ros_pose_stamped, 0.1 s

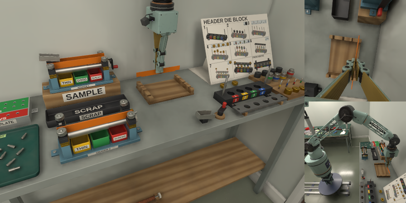R 984 -167 88, 0 0 -100, 100 -1 0, 2. Base. Camera 235 219 472, 75 -36 -56, -42 -91 3
pose: {position: {x: 0.9836, y: -0.1674, z: 0.0883}, orientation: {x: 0.710, y: 0.704, z: 0.001, w: 0.001}}
gripper: {position: 0.0017}
base: {forward: 0.0000, left: 0.0000, turn_left: 0.000}

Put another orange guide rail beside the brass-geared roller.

pose: {position: {x: 0.9661, y: -0.1432, z: 0.1296}, orientation: {x: 0.710, y: 0.704, z: -0.002, w: -0.001}}
gripper: {position: 0.0000}
